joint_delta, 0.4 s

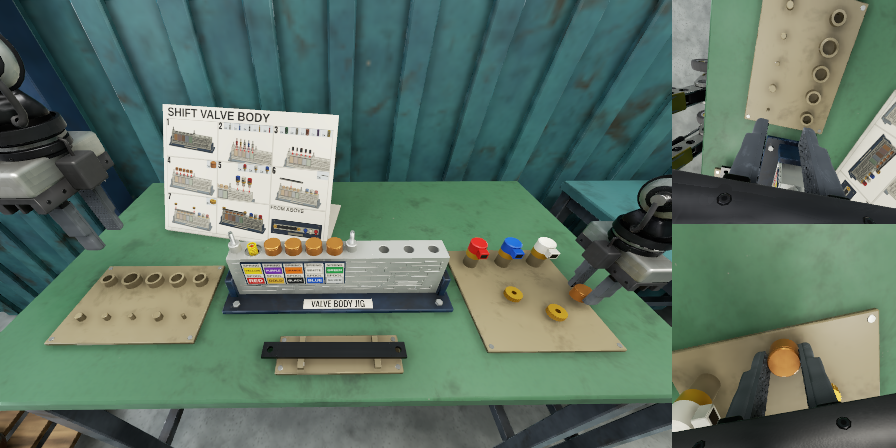R joints 105 91 -116 97 -92 78 -76, 350 -506 39, 0 0 -100, -99 12 0, 28. L joints 119 56 -110 102 -74 91 -54, 437 275 201, 1 0 -100, 99 -12 1, 30. Torso joints 437. Base. Head -8 40. Camera 125 -12 440, 76 -10 -64, -13 -99 0

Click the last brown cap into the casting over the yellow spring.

R514479541571505556590472
